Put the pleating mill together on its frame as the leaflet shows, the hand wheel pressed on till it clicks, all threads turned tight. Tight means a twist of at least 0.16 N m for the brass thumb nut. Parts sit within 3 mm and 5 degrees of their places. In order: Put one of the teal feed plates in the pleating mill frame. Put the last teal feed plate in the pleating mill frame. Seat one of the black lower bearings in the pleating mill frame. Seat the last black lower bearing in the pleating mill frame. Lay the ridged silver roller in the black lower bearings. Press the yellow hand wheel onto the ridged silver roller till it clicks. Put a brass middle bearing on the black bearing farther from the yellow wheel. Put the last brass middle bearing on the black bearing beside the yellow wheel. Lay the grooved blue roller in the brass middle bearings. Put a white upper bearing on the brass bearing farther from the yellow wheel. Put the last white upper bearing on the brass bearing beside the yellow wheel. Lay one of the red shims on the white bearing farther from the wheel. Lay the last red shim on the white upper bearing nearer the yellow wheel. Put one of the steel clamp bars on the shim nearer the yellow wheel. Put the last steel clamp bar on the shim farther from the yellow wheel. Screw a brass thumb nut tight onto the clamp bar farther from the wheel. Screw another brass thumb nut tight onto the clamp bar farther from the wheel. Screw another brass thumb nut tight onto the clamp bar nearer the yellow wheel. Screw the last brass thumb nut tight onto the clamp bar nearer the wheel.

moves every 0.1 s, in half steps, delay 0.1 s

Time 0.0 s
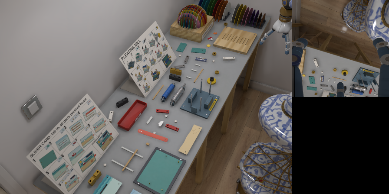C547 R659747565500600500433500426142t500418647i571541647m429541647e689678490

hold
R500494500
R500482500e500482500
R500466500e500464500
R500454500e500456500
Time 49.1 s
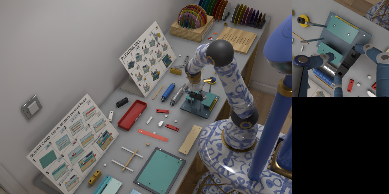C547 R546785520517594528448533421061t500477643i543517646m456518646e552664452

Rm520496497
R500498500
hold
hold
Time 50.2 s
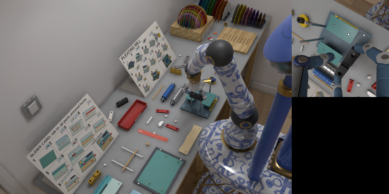C547 R546785520517594528448533421061t500477643i543516646m456517646e552664452

R500502498
hold
R502502498
R504502500
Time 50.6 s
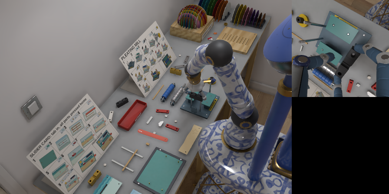C547 R546786519517594528448533421061t500477643i543516646m456517646e552664452

R504502502
hold
R502502504
R500502504
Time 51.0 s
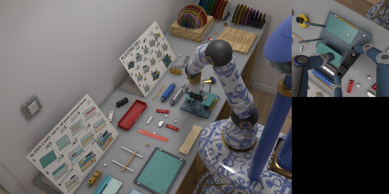C547 R546786520517594528448533421061t500477643i542516646m456517646e552664452

hold
R498500502
R500500500
hold
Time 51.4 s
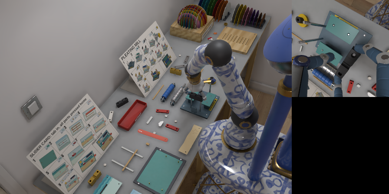C547 R546786520517594528448533421061t500477643i543516646m456518646e551665453

hold
R500500500
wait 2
R502522500
R502546500
R500560500
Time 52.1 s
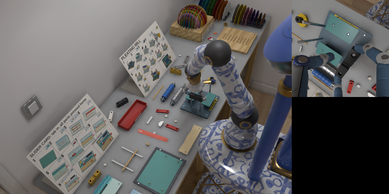C547 R546788520517594528448533421061t500477643i543516646m456518646e550666453

R502564500
R502566500
R502562500
R502546498
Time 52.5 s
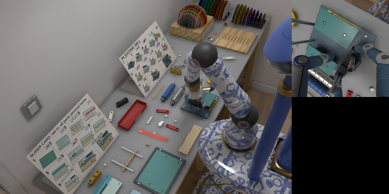C547 R546800520518594528448533421061t500477643i543516646m456518646e540673461

R502528498
R502512498
R502504500
hold
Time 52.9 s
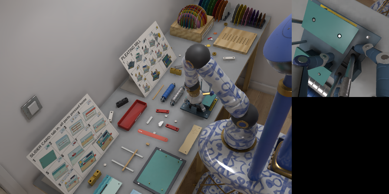C547 R546809520517594528448533421061t500477643i542516646m456517646e535677465

hold
Rt500499500i481496497m520495497
Rt500494502i486499498m516498498
Rt500480504i497505500m505504500
Rt500469504i506511501m496510501
Rt500473502i508512501m494510501
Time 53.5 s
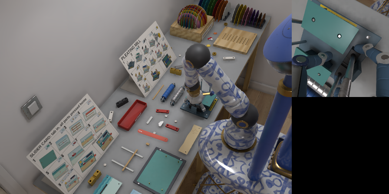C547 R546809520517594528448533421068t500469645i543517646m455518646e535677466

Ri509510500m494509500
Ri504504499m497505499
Ri501501500m499502500
hold
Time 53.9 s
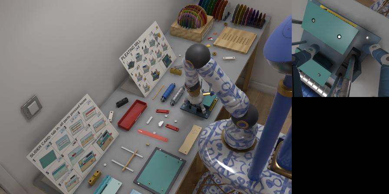C547 R547809520517594528448533421100t500443647i551529647m450529647e535677466

Rm500499500
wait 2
R500474500
R500446500
R500432500
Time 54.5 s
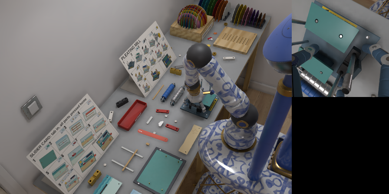C547 R546806520517594528448533421100t500442647i551529647m449529647e537676464

R498428500
R498424502e549464455
R498424502
R486430503500496498500
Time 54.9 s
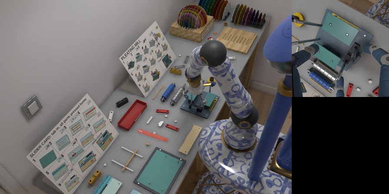C547 R546790520517594528448533421100t500442647i551529647m449529647e547667455

R465438508500492498500
R429454515500484498500
R394470523500476498500
R376484526502470498500
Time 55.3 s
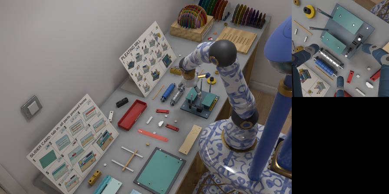C547 R536778522515594530456533417100t500442647i551529647m449529647e554663450

R374492526502466500500
R374498526502462500500e445530512
R372502525504460500500e443534516
R370508525504458502500e448536523
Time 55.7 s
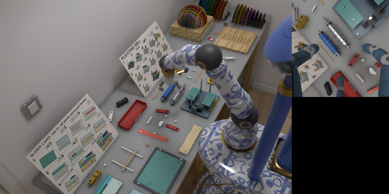C547 R508776528509594534479535409100t500442647i551529647m449529647e543669453

R372510525504456502500e452540529
R374514528504456502500e454544533
R374518526504458502500e453550537
R374522526502458504500e453556541
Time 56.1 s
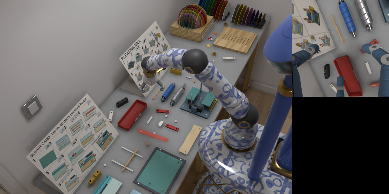C547 R481779533498593537508537407100t500442647i551529647m449529647e532678458

R374526526502458504500
R376532528504460504500
R378540528504462504500
R384552526504464504500
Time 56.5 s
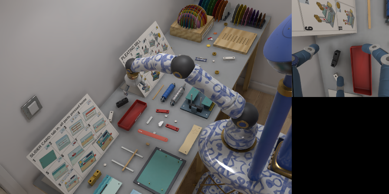C547 R454785539487593536534538414100t500442647i551529647m449529647e521692468

R392562523504468504500
R421566517502476506500
R453564511502482506500
R482540507502490504500
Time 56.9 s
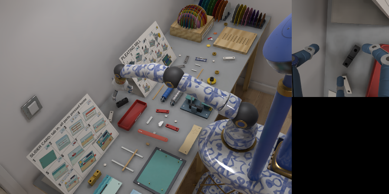C547 R434798542479592533551539423100t500442647i551529647m449529647e513715478

R494514504
hold
hold
R502514498502500502500
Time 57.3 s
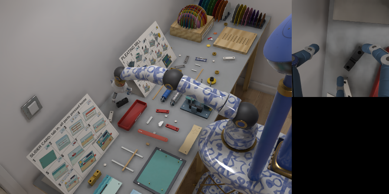C547 R433801543477592533552540425100t500442647i551529647m449529647e512720480

R504530496
R502538496
R500536500
R500528500
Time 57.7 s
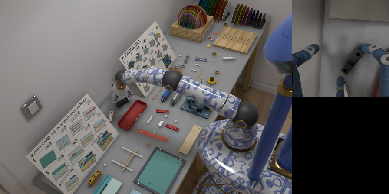C547 R433807542477591533552541425100t500442647i551529647m449529647e512722479

R502520500
hold
R500502500
hold
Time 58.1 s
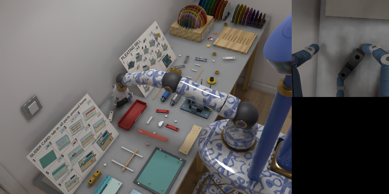C547 R433811543477591533552541425100t500442647i551529647m449529647e511724480

hold
Rt500505500i496498500m505497500
R500498498t500511500i491495500m510495500
R502498498i490494500m510494500
R502500498t500507500i490494500m510494500
R502500498t500505500i501501500m499501500
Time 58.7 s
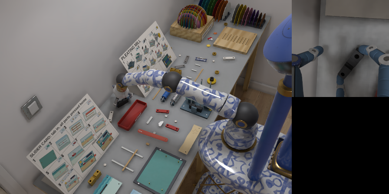C547 R433811542476591534552541425084t500452647i545525647m456524647e511724480

Rt500510500m499502500
R502498496t500512500
Rt500512500
R502500498t500501500i497499500m503499500
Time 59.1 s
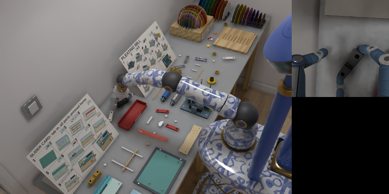C547 R433811542476591534552541425078t500464647i546526647m455525647e511723479

R502500498t500502498i490495499m510495499
R502500498t500507496i483491497m517491497
R502500498t500512496i479489496m522489496
R502498498t500509497m521491496
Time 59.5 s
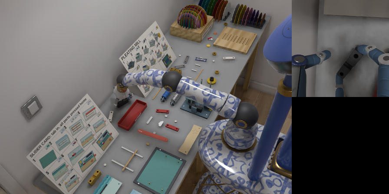C547 R434811541477591534552541425068t500471644i544522646m457521646e511722479

R502498498t500504499
R502498498
hold
hold
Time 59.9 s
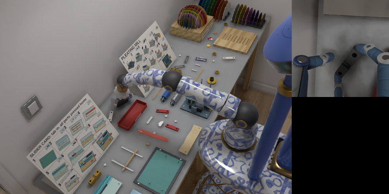C547 R434811541476591534552541425062t500477642i544518646m458517646e511721479

hold
R508470499500512500500
R518442499500526500500
R538432499500544500500
R560438500500560498500e499452454
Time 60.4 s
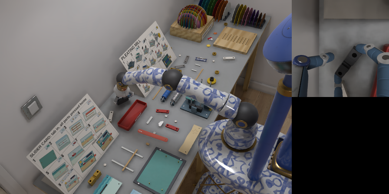C547 R436805541479591536545541421062t500477643i544518646m458517646e512717476

R572448501498568498500e497460456
R572456501498570498500
R572466503498572498500
R570472503500572498500
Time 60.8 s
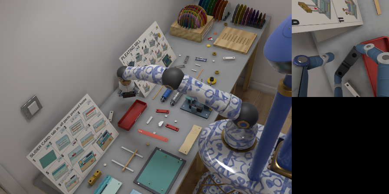C547 R450794541497592540504540409062t500477643i544518646m458517646e512708468

R568476503500570498500
R566478502498570498500
R566480504498570500500
R564482504498570500500
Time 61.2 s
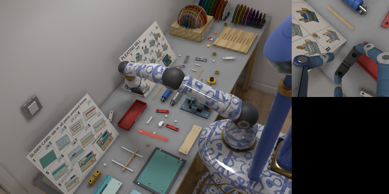C547 R465788541516592536458539418062t500477643i544518646m458517646e512706466

R564482502498570498500
R564484504498570498500
R562486506498572500500
R562486504498572500500e508508525
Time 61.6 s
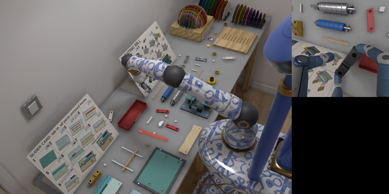C547 R479785542531592522423538449062t500477643i544518646m458517646e513706470

R564488504498570500500e508506525
R562488502498570500500
R564488506500570500500
R564488504500568500500
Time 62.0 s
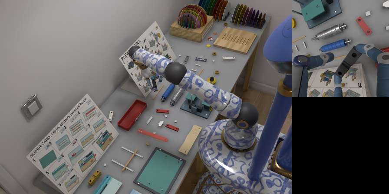C547 R491783542537593506408537488062t500477643i544518646m458517646e515706475

R564488504500568500500
R564488504500570502500
R564490504498570502500
R566490504498568502500
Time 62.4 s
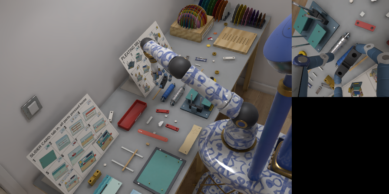C547 R506780542533593485416536541062t500477643i544518646m458517646e520703480

R566490502500568500500e523482516
R568490503500568500500e523482512
R570490503500568500500e527478514
R572492503500568500500e529476514
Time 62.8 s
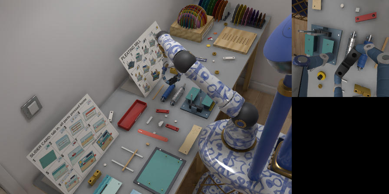C547 R520778542520594471447535577062t500477643i544518646m458517646e526699484

R576492503502568500500e529476512
R578492501502568500500e529478512
R582492502500568500500
R586494502500568500500
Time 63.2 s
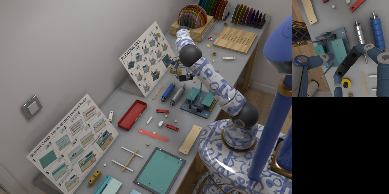C547 R535776543503594466491534593062t500477643i544518646m458517646e532693486

R590496502500566500500
R590498500500562498500
R572506501500548498500
R548514501502530500500
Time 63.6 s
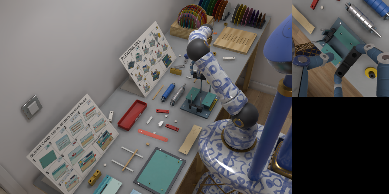C547 R554776543486594468537535586062t500477643i544518646m458517646e540689490

R524512500502514500500
R508504501500504498500e494506502
hold
R498500500
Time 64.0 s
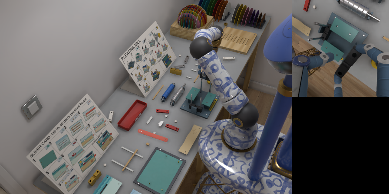C547 R561778543482594471549534580062t500477643i544518646m458517646e542689492

hold
hold
hold
hold
R500502498
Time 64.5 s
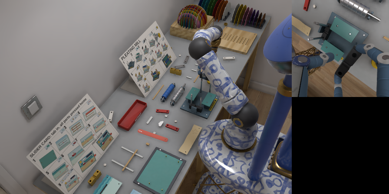C547 R560778543482594471549534580062t500477643i544518646m458517646e542689492

R500506496502500500500
R498508496504498498500
R498508496
R500510498
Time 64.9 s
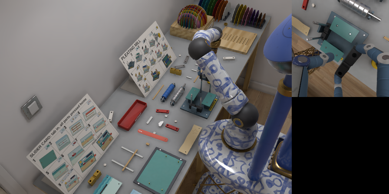C547 R560779542483595472549532581062t500477643i544518646m458517646e541689491

R502512500
R500510500
R500510500
R500510500
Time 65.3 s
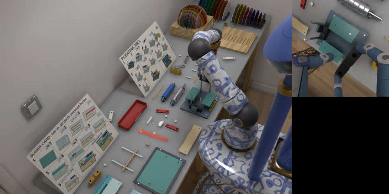C547 R560782542483595473548532581062t500477643i544518646m458517646e541690491

R500510500
R500510498
R500510498
R502510500
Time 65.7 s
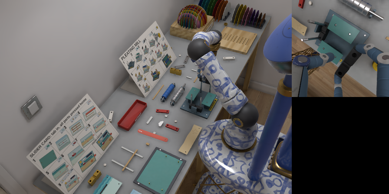C547 R560784542483595473549532581062t500477643i544518646m458517646e540691492

R500510500
R500508500
hold
hold
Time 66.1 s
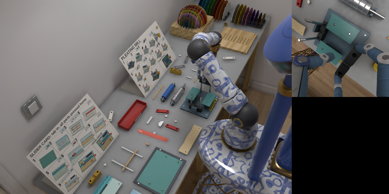C547 R560786542483595472549532581062t500477643i544518646m458517646e540692493

hold
R500522500
R500546500
R500560500e489534519
R500564500
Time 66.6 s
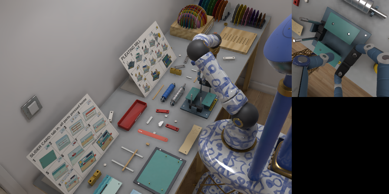C547 R560790542483595472548532581062t500477643i544518646m458517646e540694495

R500566500
R500562500
R502546500
R500528500
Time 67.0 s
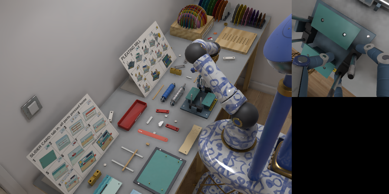C547 R560805542483594472548533581062t500477643i544518646m458517646e538702500

R500512498
hold
hold
hold
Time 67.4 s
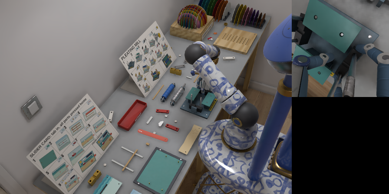C547 R560809542483595473548532581062t500477643i544518646m458517646e538704501

hold
Rt500498500i482494497m517494497
Rt500487503i490498499m508499499
R500500500t500473505i502505501m497506501
Rt500469503i507508500m491510500
Ri508509500m491510500
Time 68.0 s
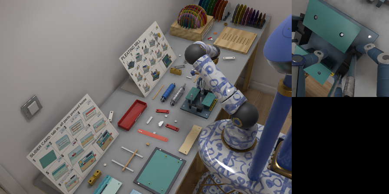C547 R560809542483595473548532581079t500457647i546521647m455520647e538704501

Ri505509500m494509500
Ri501505500m499504500
Ri499502500
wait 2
Ri500499500
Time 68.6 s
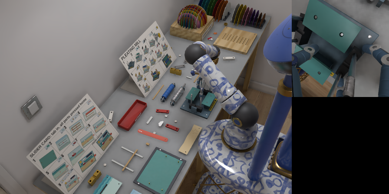C547 R560809542483595473548532581101t500442646i551529647m449529647e538704501

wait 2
R500474500
R500448500
R500432500e500466476
R500428500e500468474
